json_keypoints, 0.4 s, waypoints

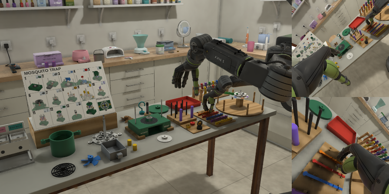R 510 -6 24, -1 0 -100, 98 -19 -1, 16, tips 15 32 125, 23 62 126, 6 62 126, -10 40 66, -21 39 60. L 289 453 311, 0 -1 -100, -94 35 0, 96, tips 15 12 123, 21 -106 124, 4 -106 125, -13 -107 122, -28 -104 102. Base. Camera -386 1272 646, 71 -62 -33, -66 -75 -2
{"right": {"points": [510.5, -6.2, 143.9, 492.0, -2.8, 24.0, 527.0, -9.6, 23.8], "thumb": [15.0, 31.6, 124.6], "index": [23.4, 62.3, 125.5], "middle": [6.1, 62.2, 125.6], "ring": [-9.8, 40.4, 66.0], "little": [-21.3, 39.0, 59.9]}, "left": {"points": [289.4, 453.2, 430.7, 234.7, 472.6, 310.8, 343.5, 432.5, 310.7], "thumb": [15.1, 12.0, 123.1], "index": [21.1, -105.7, 124.2], "middle": [4.0, -106.2, 125.3], "ring": [-12.5, -106.9, 121.5], "little": [-28.1, -104.4, 102.2]}, "base": [0.0, 0.0, 0.000]}

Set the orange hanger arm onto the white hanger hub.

{"right": {"points": [510.1, -5.3, 135.9, 492.9, -3.3, 16.0, 525.5, -9.2, 15.8], "thumb": [15.1, 34.7, 124.6], "index": [23.4, 59.9, 125.5], "middle": [6.1, 59.3, 125.6], "ring": [-9.7, 40.8, 64.8], "little": [-20.9, 39.1, 59.3]}, "left": {"points": [289.9, 452.9, 430.7, 235.1, 472.3, 310.8, 344.0, 432.3, 310.6]}}
